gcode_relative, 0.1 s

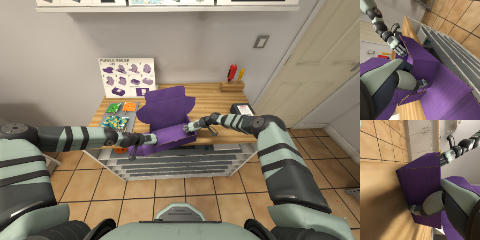R 590 -60 870, 43 27 -86, -37 92 11, 27, tips 13 19 105, 18 58 105, 4 59 105, -10 59 102. L 484 163 886, 35 10 -93, -30 95 -1, 0, tips 13 -33 105, 17 -46 106, 3 -43 105, -11 -41 102. Base. Head 0 50. Camera 127 2 1523, 64 0 -77, 0 -100 0

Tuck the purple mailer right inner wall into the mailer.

T1 G91 G1 X0.5 Y0.2 Z-2.1 A0.0 B0.0 C0.0 S26.4
